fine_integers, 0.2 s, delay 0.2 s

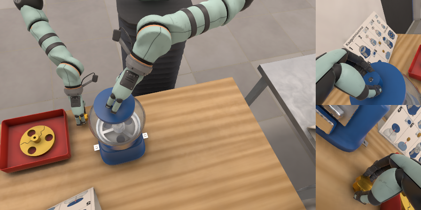R 438 -331 21, 0 0 -100, 100 -4 0, 29, tips 13 17 105, 18 58 105, 4 58 105. L 550 -192 313, -12 -34 -93, -92 39 -2, 25, tips 13 -19 104, 18 -56 105, 3 -57 105. Camera 862 -159 825, -48 14 -86, 15 99 8
43780,-33091,2125,-22666,-21733,-55,2886,1324,1684,10458,1788,5833,10515,354,5827,10478,54977,-19238,31264,15626,-23587,3224,2481,1290,-1925,10417,1795,-5594,10533,317,-5739,10511

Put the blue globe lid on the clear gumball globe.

43774,-33074,2118,-22673,-21739,-52,1395,1380,3338,10058,1752,4798,10243,386,5197,10287,55000,-19239,30295,15631,-23587,3230,1003,1393,-3527,10018,1735,-4695,10263,369,-5206,10321
